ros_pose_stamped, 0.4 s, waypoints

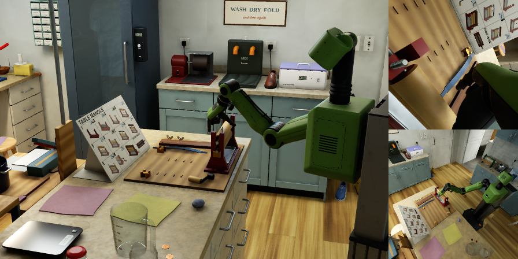R 660 -328 179, -9 -51 -86, 90 31 -29, 72, tips 15 -12 123, 16 105 124, 6 44 75, -10 40 66. Base. Camera -344 1417 889, 52 -79 -34, -84 -55 -1
pose: {position: {x: 0.6595, y: -0.3282, z: 0.1791}, orientation: {x: 0.531, y: 0.804, z: -0.247, w: 0.105}}
gripper: {position: 0.0716}
thumb: {thumb_x: 0.0150, thumb_y: -0.0119, thumb_z: 0.1231}
index: {index_x: 0.0157, index_y: 0.1054, index_z: 0.1238}
middle: {middle_x: 0.0062, middle_y: 0.0439, middle_z: 0.0752}
ring: {ring_x: -0.0100, ring_y: 0.0399, ring_z: 0.0657}
base: {forward: 0.0000, left: 0.0000, turn_left: 0.000}

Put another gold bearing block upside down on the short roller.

pose: {position: {x: 0.6514, y: -0.3533, z: 0.2035}, orientation: {x: 0.541, y: 0.794, z: -0.264, w: 0.088}}
gripper: {position: 0.0471}
thumb: {thumb_x: 0.0150, thumb_y: 0.0040, thumb_z: 0.1241}
index: {index_x: 0.0155, index_y: 0.0878, index_z: 0.1252}
middle: {middle_x: 0.0065, middle_y: 0.0435, middle_z: 0.0740}
ring: {ring_x: -0.0100, ring_y: 0.0398, ring_z: 0.0649}
